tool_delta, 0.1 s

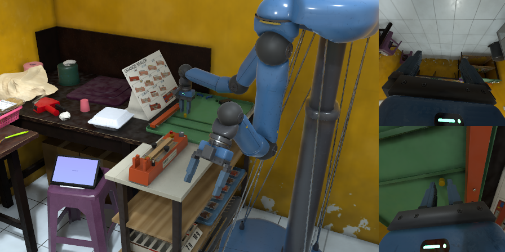R -7 889 1959, 0 100 1, -91 0 42, 28. L 50 674 960, -35 82 -44, 78 0 -62, 94. Base. Camera 932, 1 45 89, 100 -2 0

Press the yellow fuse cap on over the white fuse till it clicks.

R501500512500500500500 L500500500 B500500500
